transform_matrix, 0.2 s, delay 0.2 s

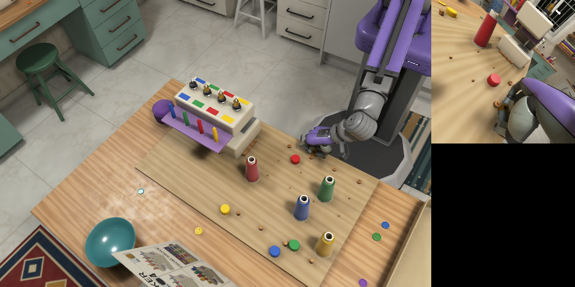R 589 6 11, 0 0 -100, 20 -98 0, 0, tips 18 34 104, 19 60 104, 7 32 76, -8 29 70, -16 30 60. Base. Camera 1230 266 1037, -37 -45 -81, -65 75 -11
matrix: 0.979 0.202 -0.003 0.589 0.202 -0.979 -0.003 0.006 -0.003 0.003 -1.000 0.011; gripper: 0.000; thumb: 0.018 0.034 0.104; index: 0.019 0.060 0.104; middle: 0.007 0.032 0.076; ring: -0.008 0.029 0.070; little: -0.016 0.030 0.060
base: 0.000 0.000 0.000

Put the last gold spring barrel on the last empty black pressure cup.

matrix: 0.979 0.202 -0.003 0.589 0.202 -0.979 -0.003 0.006 -0.003 0.003 -1.000 0.022; thumb: 0.018 0.039 0.101; index: 0.020 0.053 0.101; middle: 0.007 0.032 0.071; ring: -0.008 0.028 0.064; little: -0.017 0.031 0.057
